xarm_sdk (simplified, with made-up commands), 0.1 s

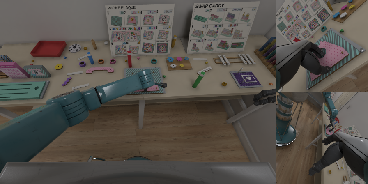R 320 -490 990, 0 0 -100, 34 94 0, 96, tips 15 -12 123, 21 106 124, 4 106 125. L 539 -40 810, 1 -2 -100, -100 -7 -1, 45, tips 15 -17 124, 21 -77 125, 4 -78 125. Base. Head 0 57. Camera 124 0 1389, 54 0 -84, 0 -100 0
right.set_servo_cartesian([319.6, -490.5, 989.8, -179.9, -0.1, 160.0])
right.set_gripper_position(850)
right.move_thumb(15.0, -12.0, 123.1)
right.move_index(21.2, 105.6, 124.2)
right.move_middle(4.1, 106.3, 125.3)
left.set_servo_cartesian([539.4, -39.7, 810.4, -179.6, -1.2, -86.0])
left.set_gripper_position(400)
left.move_thumb(15.3, -17.3, 124.3)
left.move_index(21.4, -77.3, 125.1)
left.move_middle(3.9, -77.7, 124.8)
base.move(0.0, 0.0, 0.0)
head.move(0.0, 57.2)

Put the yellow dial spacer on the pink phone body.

right.set_servo_cartesian([319.5, -490.7, 989.8, -179.9, -0.1, 160.0])
left.set_servo_cartesian([539.5, -39.6, 810.6, -179.6, -1.2, -86.0])
left.set_gripper_position(431)
left.move_thumb(15.2, -14.3, 124.1)
left.move_index(21.5, -78.2, 125.1)
left.move_middle(3.8, -78.3, 124.7)
